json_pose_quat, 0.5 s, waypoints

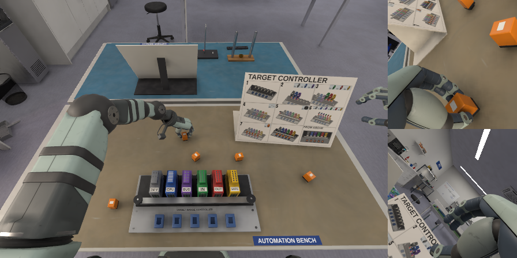R 422 -422 1182, 61 22 -76, 71 26 65, 32, tips 13 17 105, 20 61 105, 5 62 105, -8 34 55. L 580 38 852, 2 0 -100, -22 98 -1, 20, tips 13 -21 105, 20 -54 106, 5 -54 105, -8 -34 55. Base. Head 0 53. Camera 129 -2 1493, 61 0 -80, 0 -100 0
{"right": {"position": [0.422, -0.422, 1.182], "rotation": [0.198, 0.537, 0.769, 0.284], "gripper": 0.032, "thumb": [0.013, 0.017, 0.105], "index": [0.020, 0.061, 0.105], "middle": [0.005, 0.062, 0.105], "ring": [-0.008, 0.034, 0.055]}, "left": {"position": [0.580, 0.038, 0.852], "rotation": [0.007, -0.110, 0.994, -0.002], "gripper": 0.020, "thumb": [0.013, -0.021, 0.105], "index": [0.020, -0.054, 0.106], "middle": [0.005, -0.054, 0.105], "ring": [-0.008, -0.034, 0.055]}, "base": [0.000, 0.000, 0.000], "head": [-0.002, 0.918]}

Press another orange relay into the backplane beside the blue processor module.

{"right": {"position": [0.419, -0.424, 1.172], "rotation": [0.184, 0.513, 0.790, 0.280], "gripper": 0.044, "thumb": [0.013, 0.011, 0.105], "index": [0.020, 0.068, 0.105], "middle": [0.005, 0.068, 0.105], "ring": [-0.008, 0.034, 0.056]}, "left": {"position": [0.568, 0.055, 0.884], "gripper": 0.002, "thumb": [0.014, -0.041, 0.099], "index": [0.019, -0.046, 0.102], "middle": [0.005, -0.043, 0.101], "ring": [-0.008, -0.034, 0.052]}}
